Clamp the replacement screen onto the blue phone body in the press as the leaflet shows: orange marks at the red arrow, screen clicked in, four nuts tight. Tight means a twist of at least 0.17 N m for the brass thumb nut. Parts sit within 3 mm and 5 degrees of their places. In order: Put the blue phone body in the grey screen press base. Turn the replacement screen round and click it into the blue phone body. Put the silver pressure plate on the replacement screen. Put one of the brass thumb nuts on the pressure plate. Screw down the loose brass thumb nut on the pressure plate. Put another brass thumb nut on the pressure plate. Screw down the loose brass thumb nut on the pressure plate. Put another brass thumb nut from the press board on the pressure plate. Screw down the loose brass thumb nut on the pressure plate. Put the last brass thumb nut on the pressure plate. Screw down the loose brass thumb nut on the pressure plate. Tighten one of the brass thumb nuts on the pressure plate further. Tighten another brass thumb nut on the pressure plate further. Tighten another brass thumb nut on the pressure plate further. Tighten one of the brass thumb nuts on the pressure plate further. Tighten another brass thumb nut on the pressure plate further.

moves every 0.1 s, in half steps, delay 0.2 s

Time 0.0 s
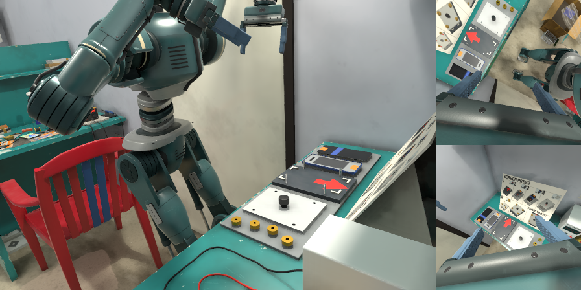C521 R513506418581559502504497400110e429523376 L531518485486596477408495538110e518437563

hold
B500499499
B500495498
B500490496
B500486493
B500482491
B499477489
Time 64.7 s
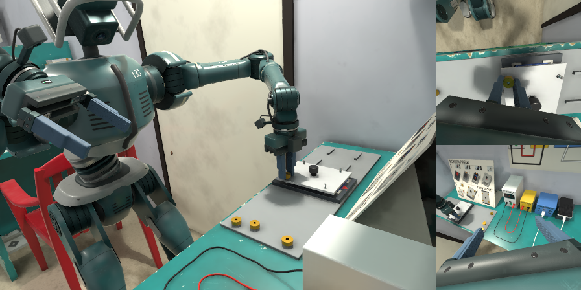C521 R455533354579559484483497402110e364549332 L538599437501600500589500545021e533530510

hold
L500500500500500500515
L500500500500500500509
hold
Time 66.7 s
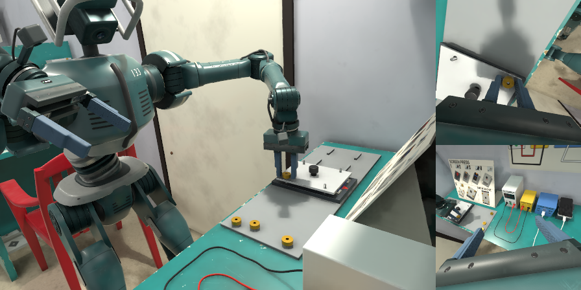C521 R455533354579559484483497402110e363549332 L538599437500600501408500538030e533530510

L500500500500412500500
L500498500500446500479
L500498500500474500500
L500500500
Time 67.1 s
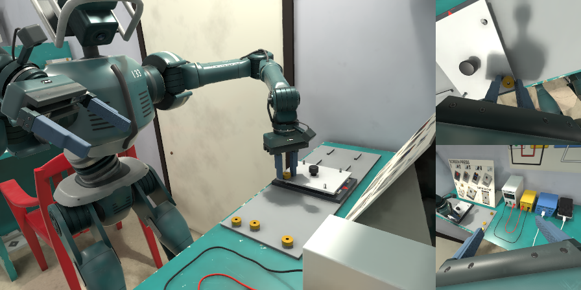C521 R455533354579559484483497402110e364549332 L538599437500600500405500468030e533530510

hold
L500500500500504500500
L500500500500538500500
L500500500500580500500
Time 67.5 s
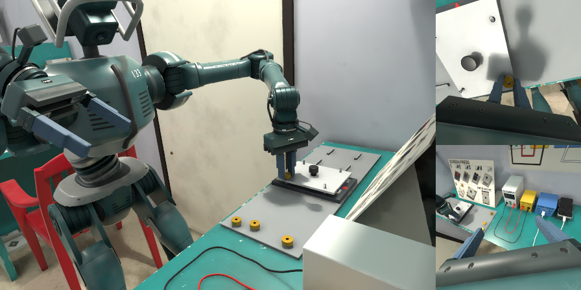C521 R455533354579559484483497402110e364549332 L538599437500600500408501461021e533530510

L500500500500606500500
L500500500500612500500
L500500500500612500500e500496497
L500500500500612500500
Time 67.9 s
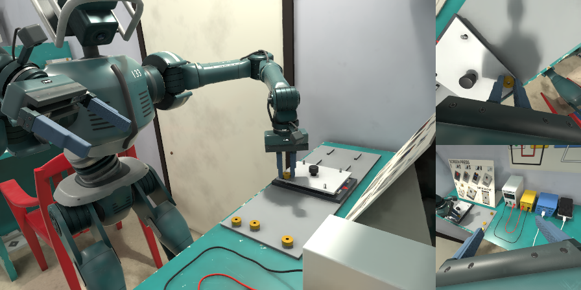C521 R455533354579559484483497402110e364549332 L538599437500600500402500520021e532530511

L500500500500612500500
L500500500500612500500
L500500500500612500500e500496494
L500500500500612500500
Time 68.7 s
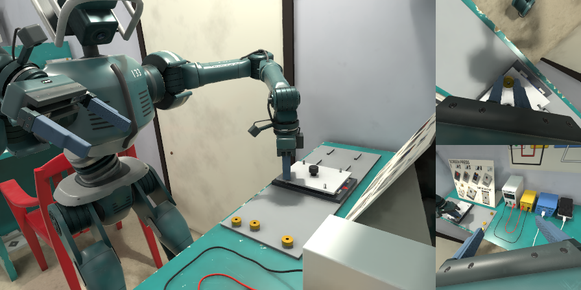C521 R455533354579559484483497402110e364549332 L538599437500600500528500596021e533530510

hold
hold
L500500500500500500514
L500500500500500500512
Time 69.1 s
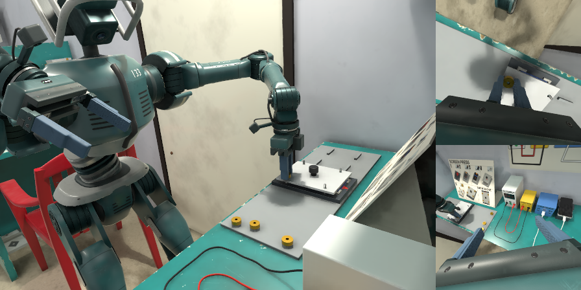C521 R455533354579559484483497402110e364549332 L538599437500600500550500587021e533530510

hold
hold
hold
L500486500500498500500
L499470499500496500504
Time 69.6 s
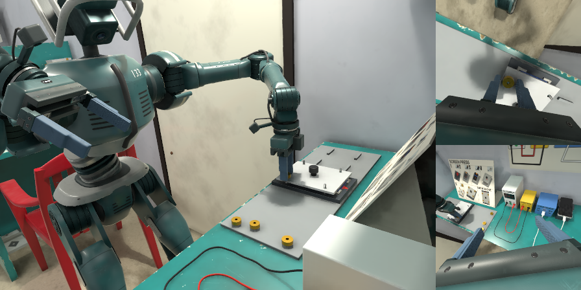C521 R455533354579559484483497402110e364549332 L538599437500600500550500587033e533530510

L491468484500476500500e502482487
L479476468500448500500
L469488450500424500500
L462498440500406500500
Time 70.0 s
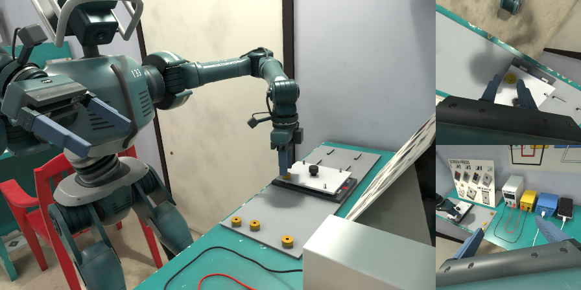C521 R455533354579559484483497402110e364549332 L537594435500600500538500592037e533528510

L458502433501398501500
L458502433499396501500e504494427
L457502434499394501500e501494432
L458502435500394500500e497496428
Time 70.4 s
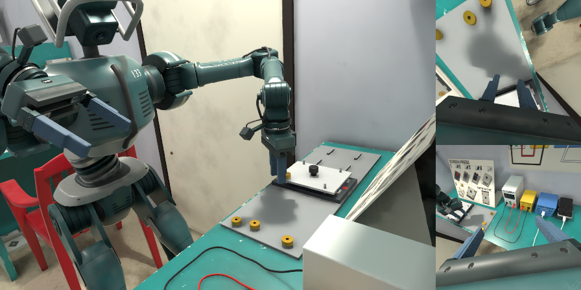C521 R455533354579559484483497402110e364549332 L529593422500600501471499596037e535527497

L458502433500394500500e494500427
L458502433499394499500e490498429
L458502435499396499500e487498431
L461502438500400500500e484498434
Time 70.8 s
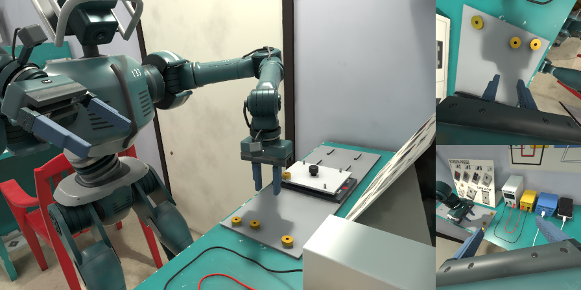C521 R455533354579559484483497402110e364549332 L520594407500600500412500547037e534526482

L466506447500416500500
L475516460500436500500
L487524477500462500500
L495528491
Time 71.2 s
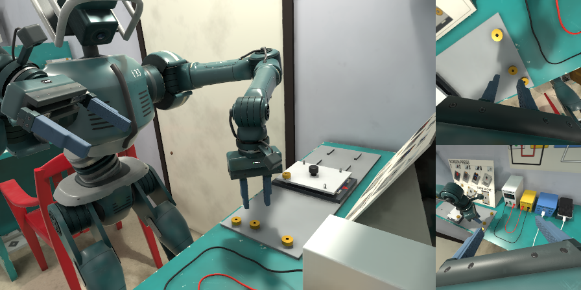C521 R455533354579559484483497402110e364549332 L512595395501600500402501482037e531526467

L499520499
hold
hold
L500512500
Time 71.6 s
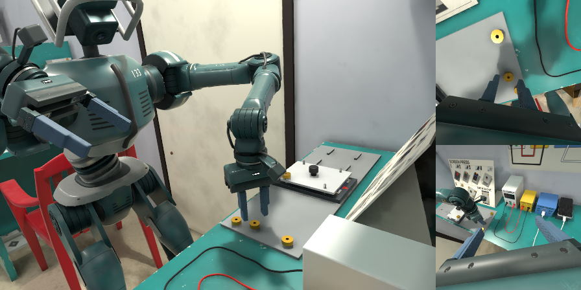C521 R455533354579559484483497402110e364549332 L511600393500600501404501471037e529529463

L499522501
L499524501
L499520501
L500518500
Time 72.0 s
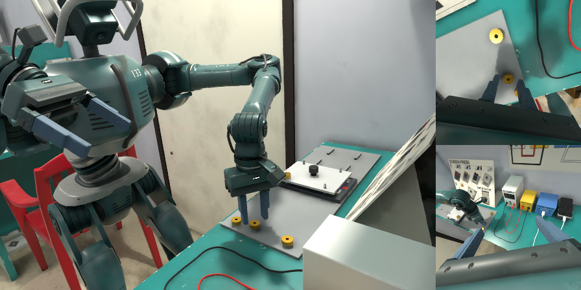C521 R455533354579559484483497402110e364549332 L511602393501600500404501471037e529530463

L500516500
L500510500
hold
hold
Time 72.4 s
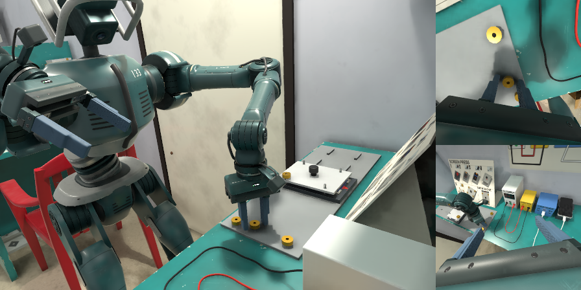C521 R455533354579559484483497402110e364549332 L511606393501600500404501471037e529532463

L500500500500498500478
hold
hold
hold
hold
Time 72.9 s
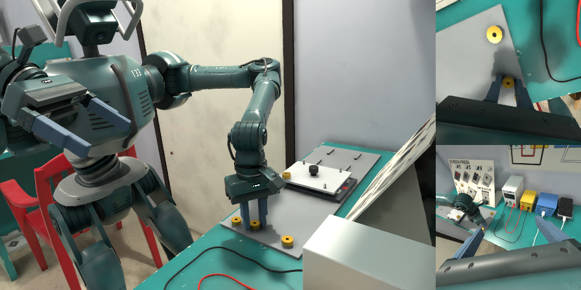C521 R455533354579559484483497402110e364549332 L511606393501600500404501470024e529532463

hold
hold
L500500500500502500490
hold
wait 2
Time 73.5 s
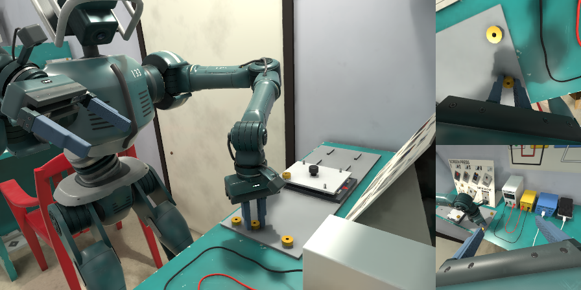C521 R455533354579559484483497402110e364549332 L511606393501600500404501471023e529532463

hold
L500482500
L500460500500498500500
L504442502500496500500
L508434506500490500500
L523444517500468500500
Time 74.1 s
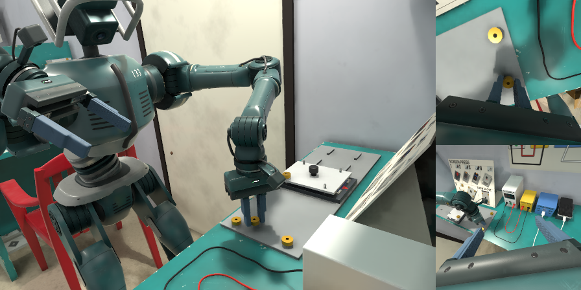C521 R455533354579559484483497402110e364549332 L511602393501600500404501471023e530530463

L542462529500444500500
L563482543500420500500
L575494554500404500500e515488565
L581500557500396500500e512490564
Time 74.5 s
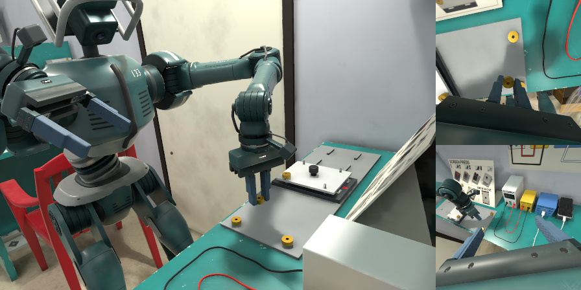C521 R455533354579559484483497401110e364549332 L516591397501600500414500449023e531525469

L582500555501394501500
L582500555501394501500
L582500555500394500500
L581500557501394499500
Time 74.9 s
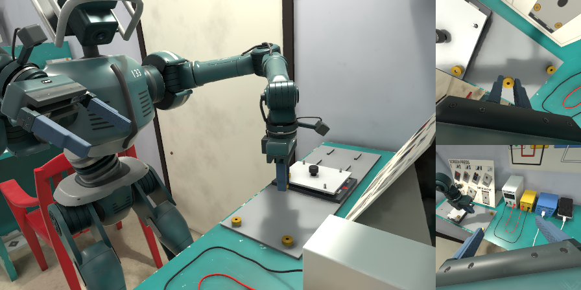C521 R455533354579559484483497402110e364549332 L532590409500600500471500404023e534524482

L581500557501394499500
L582500555501394499500e498494540
L582500555500394500500
L579500555500394500500
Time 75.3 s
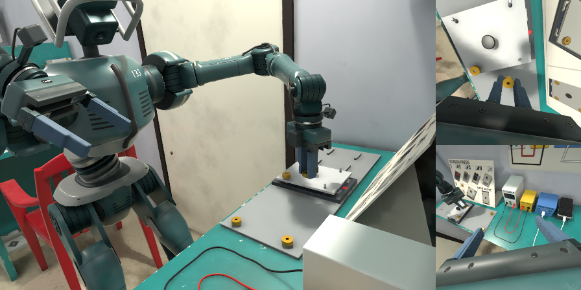C521 R455533354579559484483497402110e364549332 L550590421500600500548500412023e534524493

L576502555501398499500
L568500549501410499500
L557502540500426500500
L540508526500450500500
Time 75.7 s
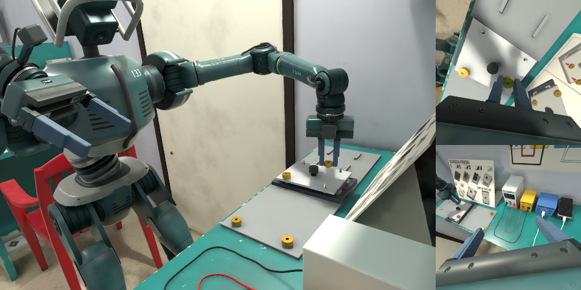C521 R455533354579559484483497402110e364549332 L567590433500600500596500472023e534524499

L522516515501470499500
L508520506501486499500
L503522500
L501514499
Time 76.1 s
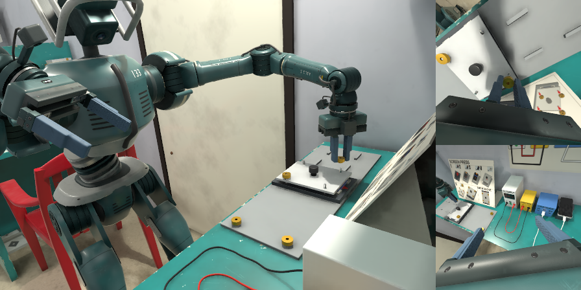C521 R455533354579559484483497402110e364549332 L576592440500600500599500512023e534526501

L500506500
hold
hold
L500504500
L500508500
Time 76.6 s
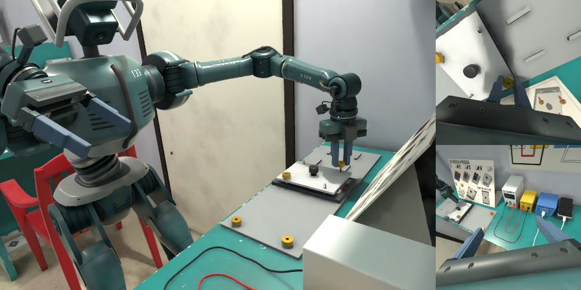C521 R455533354579559484483497402110e364549332 L576595440500600500599500514023e534527500

L500510500
L500510497
L499510499
L500510500500508500500
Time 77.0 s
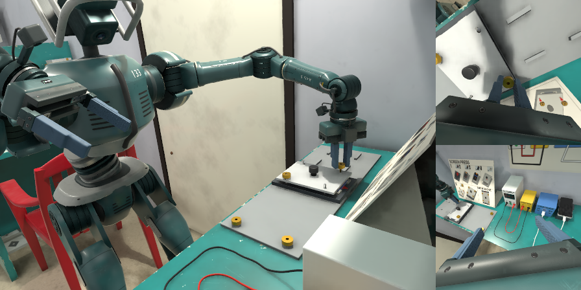C521 R455533354579559484483497402110e364549332 L576597440500600500599500514023e534528500

L501506501500546500500
L500502500499588501500
L500502500500610500500e500500500
L500502500500614500500
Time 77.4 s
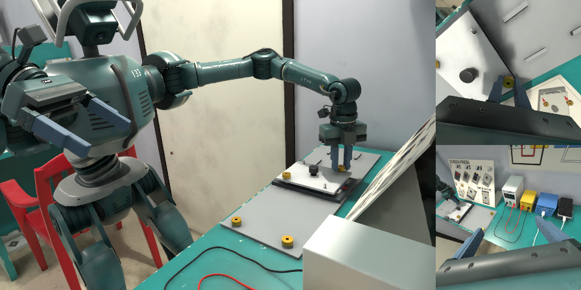C521 R455533354579559484483497402110e364549332 L576598440500600500600500500022e534528500

L500502500500614500500
L500502500500614500500
L500502500500614500500
L501502499500614500500e500500497
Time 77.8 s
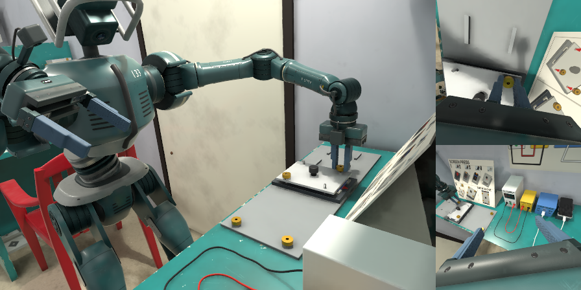C521 R455533354579559484483497402110e364549332 L576598439500600500568500427021e534529500

L500502500500614500500
L500502500500614500500
L500502500500614500500
L500502500500614500500
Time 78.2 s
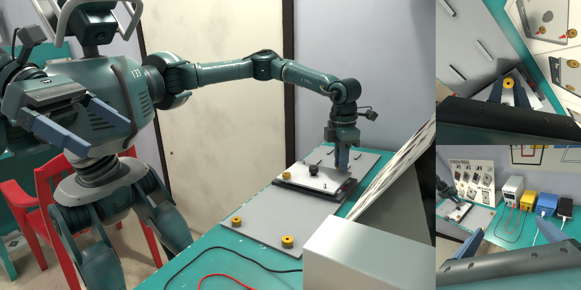C521 R455533354579559484483497402110e364549332 L576598439500600500490500400021e534529500

L500502500500614500500
L500502500500614500500e500500500
L500502500500614500500
L500502500500614500500
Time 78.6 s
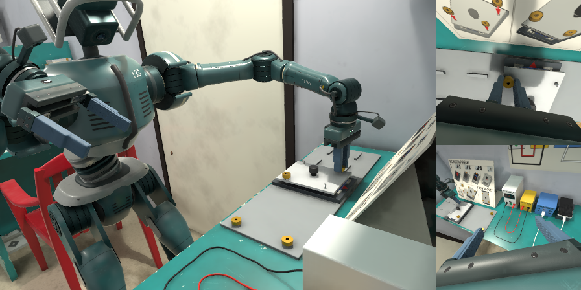C521 R455533354579559484483497402110e364549332 L576598439500600500419500441021e534531500

L500502500500614500500
L500502500500616500500
L500502500500616500500e499500501
L500502500500614500500
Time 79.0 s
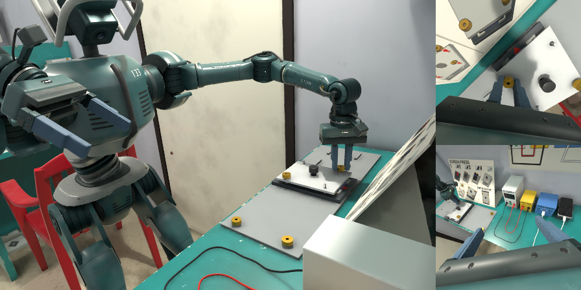C521 R455533354579559484483497402110e364549332 L576598439500600500402500522021e534531500

L500502500500614500500
L500502500500614500500
L500502500500614500500e501500501
L500502500500614500500
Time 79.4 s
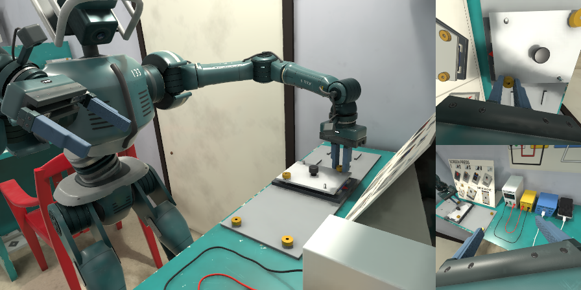C521 R455533354579559484483497402110e363549332 L576598439500600500452500588021e534531500

L500502500500614500500
L500502500500606500500
L500502500500568500500
hold
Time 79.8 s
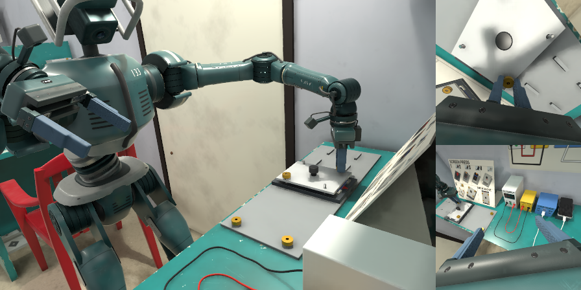C521 R455533354579559484483497402110e363549332 L576598439500600500534500594021e534532501

L500502500500504500500
hold
L500502500500500500514
L500502500500500500509
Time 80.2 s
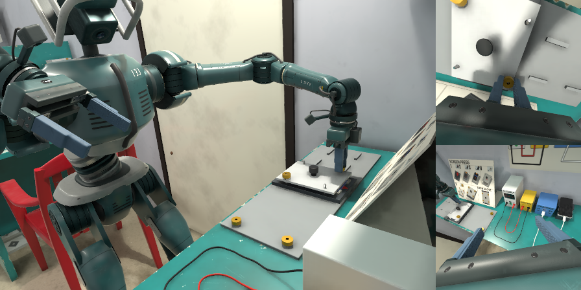C521 R455533354579559484483497402110e363549332 L576598439500600500560500580021e534532501

hold
hold
L500500500500490500500
L500500500500450500500e501494499
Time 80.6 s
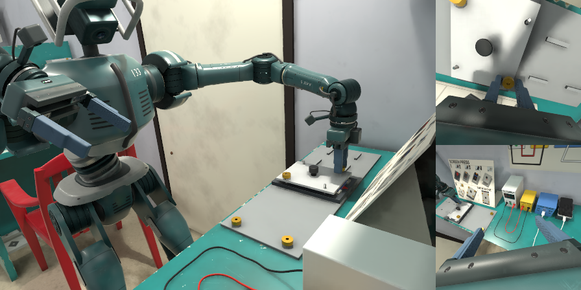C521 R455533354579559484483497402110e363549332 L576599440500600500560500580030e534532501

L500500500500406500500
L500498500500384500500
L500500500500378500500
L500500500500378500500
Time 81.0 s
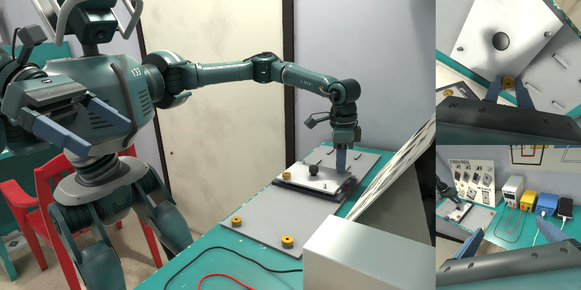C521 R455533354579559484483497402110e363549332 L576599440500600500518500598030e534531500

Re501500499 L500500500500380500500e500492497
L500500500500380500500
L501498499500378500500
L500500500500378500500
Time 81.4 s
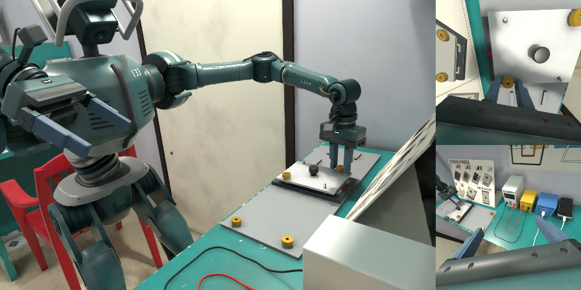C521 R455533354579559484483497402110e363549332 L576599440500600501434500575030e534531500

L500500500500378500500
L500500500500380500500
L500500500500380500500e500492497
L500500500500378500500
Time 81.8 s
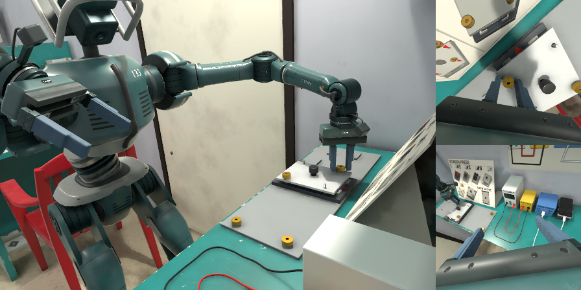C521 R455533354579559484483497402110e363549332 L576599440500600500400500495030e534531500

L501498499500378500500
L500500500500380500500
L500500500501380499500
L500500500501378499500
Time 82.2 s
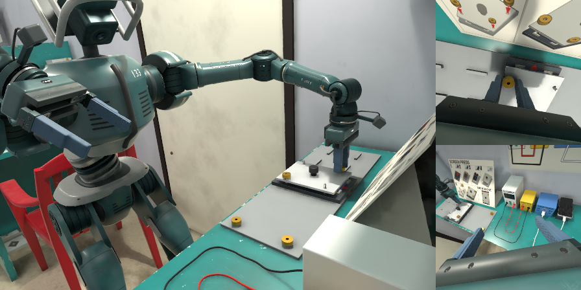C521 R455533354579559484483497402110e363549332 L576598439500600500441500419030e534530500

L499500499500378500500
L500500500500380500500e500492497
L500500500500380500500
L500500500500380500500
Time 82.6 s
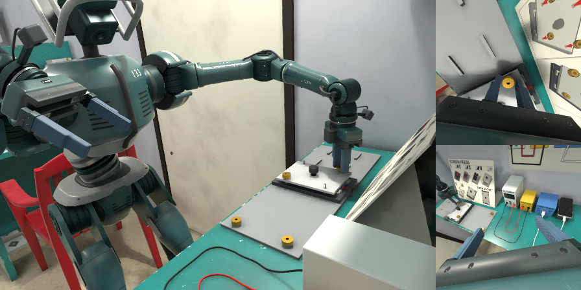C521 R455533354579559484483497402110e363549332 L576599439500600500527500404030e534530500

L500500500500378500500
L500500500500378500500
L500500500500386500500
L500500500500416500500
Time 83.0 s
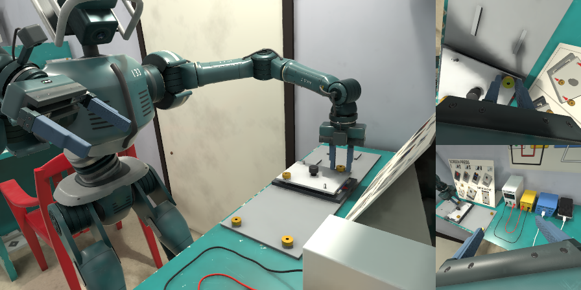C521 R455533354579559484483497402110e363549332 L576599439500600500592500461030e534529500

L500500500500450500486e500494497
L500500500500478500500
hold
hold
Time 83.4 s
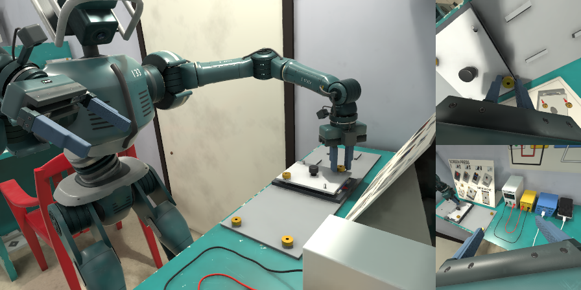C521 R455533354579559484483497402110e363549332 L576599439500600500599500514024e534528500

L500500500500508500500
L500500500500548500492
L500500500500590500500
L500500500500610500500
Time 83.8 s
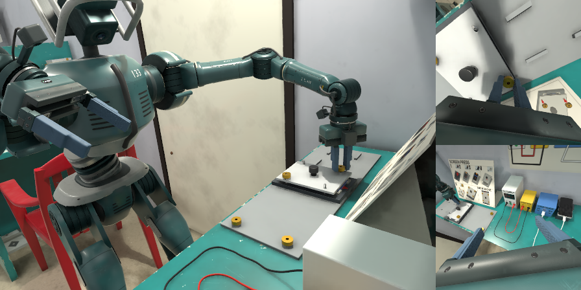C521 R455533354579559484483497402110e363549332 L576599439500600500600500508022e534528499

L500500500500614500500
L500500500500614500500
L500500500500614500500e502498496
L500500500500614500500
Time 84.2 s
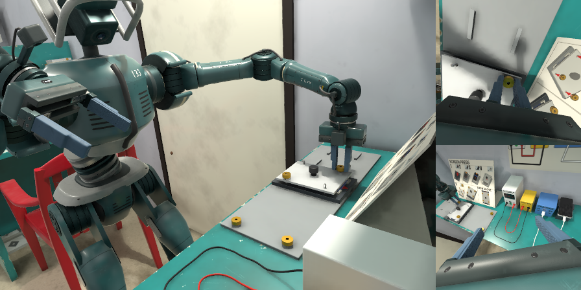C521 R455533354579559484483497402110e363549332 L576599439500600500575500434021e534529500

L500500500500614500500
L500500500500614500500
L500500500500616500500
L500500500500616500500
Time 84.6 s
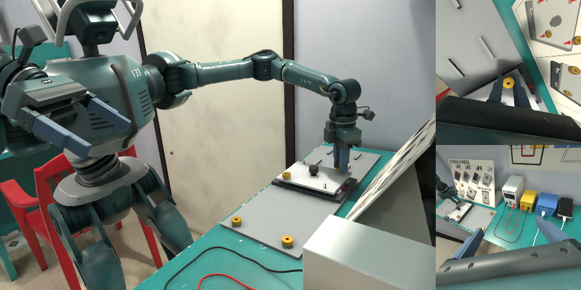C521 R455533354579559484483497402110e363549332 L576599439500600500500500400021e534529500

L500500500500614500500
L500500500500614500500e500496497
L500500500500614500500
L500500500500614500500
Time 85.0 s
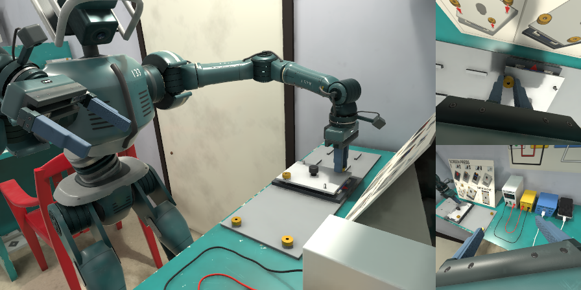C521 R455533354579559484483497402110e363549332 L576599439500600500425500434021e534531500

L500500500500614500500
L500500500500614500500
L500500500500614500500
L500500500500614500500
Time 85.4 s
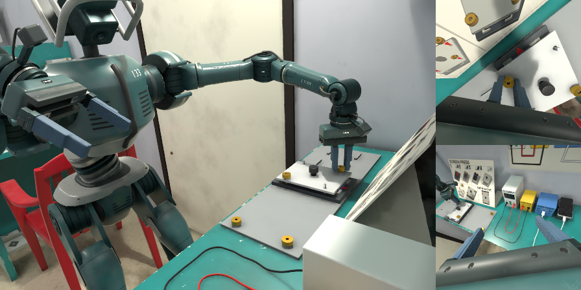C521 R455533354579559484483497402110e363549332 L576599439500600500401500512021e534531500

L500500500500614500500e499494499
L500500500500616500500
L500500500500616500500
L500500500500614500500
